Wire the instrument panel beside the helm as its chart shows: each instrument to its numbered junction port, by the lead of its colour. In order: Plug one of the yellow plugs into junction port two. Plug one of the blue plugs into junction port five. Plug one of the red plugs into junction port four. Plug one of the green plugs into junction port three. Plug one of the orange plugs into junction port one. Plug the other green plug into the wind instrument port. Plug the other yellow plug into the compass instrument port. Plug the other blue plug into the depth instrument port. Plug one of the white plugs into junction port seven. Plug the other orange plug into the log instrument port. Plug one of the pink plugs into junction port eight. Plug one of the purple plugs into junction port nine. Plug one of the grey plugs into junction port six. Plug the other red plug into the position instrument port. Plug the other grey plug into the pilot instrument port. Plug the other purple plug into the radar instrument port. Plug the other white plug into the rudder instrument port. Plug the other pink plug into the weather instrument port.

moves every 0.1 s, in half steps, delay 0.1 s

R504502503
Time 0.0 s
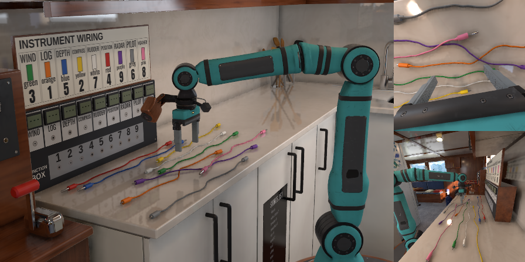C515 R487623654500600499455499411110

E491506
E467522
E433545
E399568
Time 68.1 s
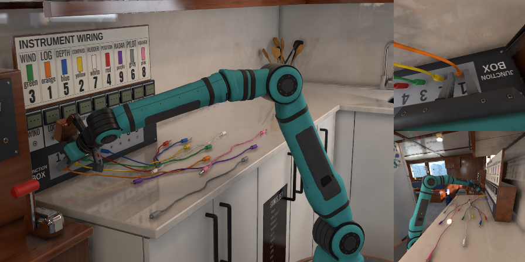C515 R392627616434565539449500414023

R564458490500502500500
R585458506500510500500
R599466525500520500500
R601478546500532500500
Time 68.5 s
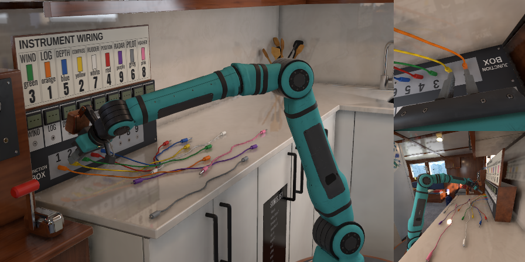C515 R403620616435564541447500415023

R595488557500540500500
R585496562500546500500
R578500560502548499500
R578500559501548499500
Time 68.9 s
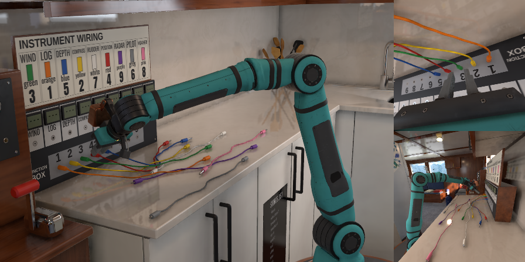C515 R419617626446564554429499430023

R576500559501548499500
R577498558500548500500
R576500559500548500500
R575500558501548498500
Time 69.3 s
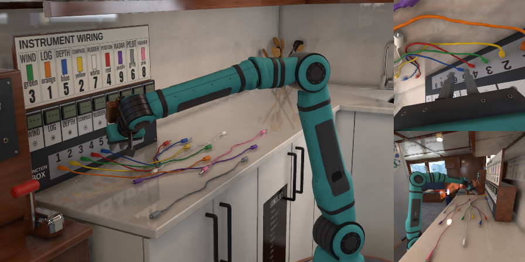C515 R432617636463564567412499453023

R576500558501548498500
R576500557501548498500
R576500557500548500500
R576500558500548500500
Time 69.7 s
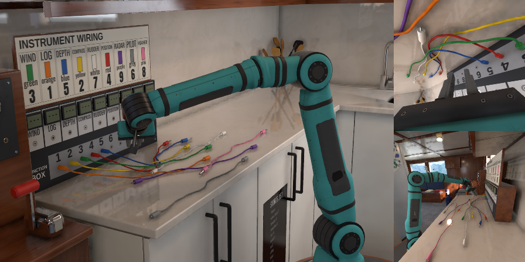C515 R444617647483564575402499479023

R575500558500548498500
R576500556500548498500
R576500555500548498500
R576498555500550500500
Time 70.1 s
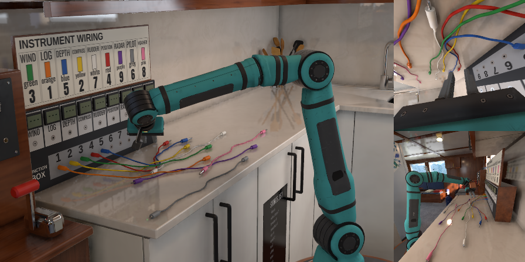C515 R457617657505564576400499507023

R576498556500550500500
R575498556500548500500
R577500556499546498500
R582500561499544498500
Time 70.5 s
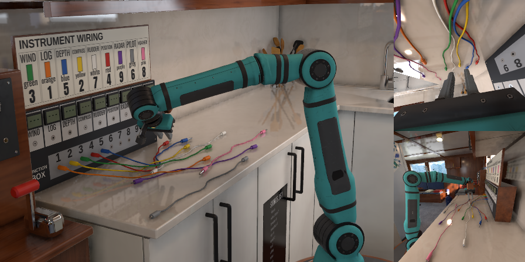C515 R470617667526565572406499535023

R586500566500542500500
R583498564502532499500
R573498555502522499500
R555500541
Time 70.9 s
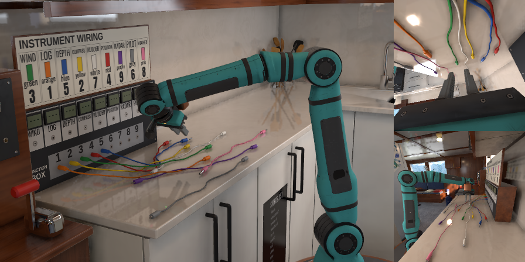C515 R484617678542564564417499555023

R542498530500506500500
hold
R512500506
hold
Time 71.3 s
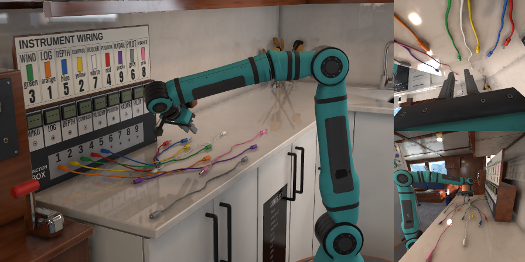C515 R491617683545564562419500558023

hold
hold
R509504506
R516512518
R525522531
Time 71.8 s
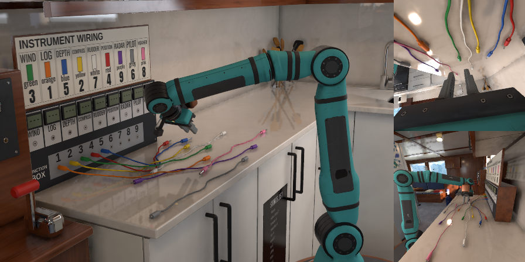C515 R491617684545564562419500558023

R533530543
R541538554
R547546562
R550552565
